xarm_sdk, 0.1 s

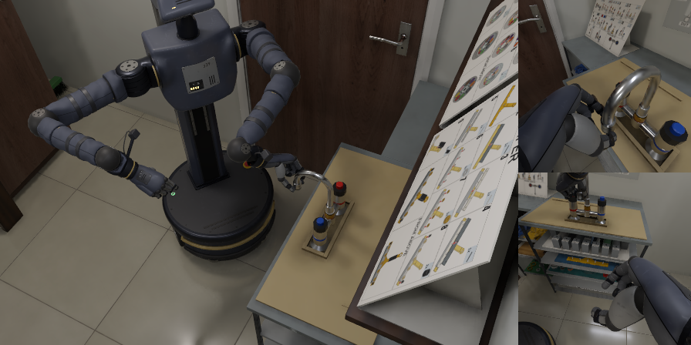R 459 -252 141, -23 44 -87, 88 47 0, 20, tips 15 22 124, 15 72 125, 6 43 74, -10 41 66, -21 39 59. L 665 97 167, 54 19 -82, 33 -94 0, 13, tips 15 -27 124, 16 -66 125, 6 -44 64, -10 -40 57, -22 -41 52. Base. Camera 1636 -370 1556, -59 21 -77, 41 91 -7
right.set_servo_cartesian([458.8, -252.0, 141.3, 179.8, -30.0, 118.2])
right.set_gripper_position(180)
right.move_thumb(14.9, 22.2, 124.2)
right.move_index(14.9, 71.8, 125.2)
right.move_middle(6.3, 43.2, 74.0)
right.move_ring(-9.7, 40.6, 65.9)
right.move_little(-21.0, 39.5, 59.3)
left.set_servo_cartesian([664.9, 96.6, 166.7, -179.8, -35.2, 19.1])
left.set_gripper_position(111)
left.move_thumb(14.9, -27.5, 124.0)
left.move_index(15.8, -66.1, 125.2)
left.move_middle(6.4, -43.9, 63.8)
left.move_ring(-9.5, -40.3, 57.5)
left.move_little(-22.0, -40.5, 51.5)
base.move(0.0, 0.0, 0.0)

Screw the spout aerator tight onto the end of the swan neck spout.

right.set_servo_cartesian([458.5, -251.4, 141.4, 179.8, -29.9, 118.2])
right.set_gripper_position(178)
right.move_thumb(15.0, 22.1, 124.2)
right.move_index(15.0, 71.2, 125.2)
right.move_middle(6.2, 43.6, 74.0)
right.move_ring(-9.7, 40.8, 65.7)
right.move_little(-21.7, 39.5, 59.7)
left.set_servo_cartesian([664.8, 98.6, 167.5, -179.8, -35.2, 1.1])
left.set_gripper_position(144)
left.move_thumb(14.0, -24.5, 124.0)
left.move_index(15.7, -67.7, 125.2)
left.move_middle(6.3, -43.7, 64.0)
left.move_ring(-9.8, -40.8, 57.1)
left.move_little(-21.3, -41.0, 51.4)
